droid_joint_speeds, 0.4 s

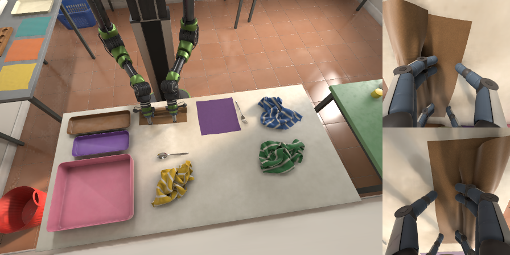R joints -26 -8 90 -22 -47 -144, 443 -81 22, 0 0 -100, -100 0 0, 34, tips 0 -26 146, 12 25 147, -12 25 147. L joints -27 -6 88 -24 -48 -142, 447 71 22, 0 0 -100, 100 0 0, 34, tips 0 26 145, 12 -25 146, -12 -25 146. Torso joints 765. Base. Camera 1044 117 1057, -44 5 -90, 13 99 -1

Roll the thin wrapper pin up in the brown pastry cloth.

[-0.01, 0.00, -0.02, -0.01, 0.02, 0.02, 0.73, 0.000, 0.000, 0.000, 0.000, 0.000, 0.000, 0.000, 0.000, 0.000, 0.01, 0.00, -0.02, 0.02, 0.03, 0.00, 0.73, 0.000, 0.000, 0.000, 0.000, 0.000, 0.000, 0.000, 0.000, 0.000, 0.000, 0.000, 0.000, 0.000]
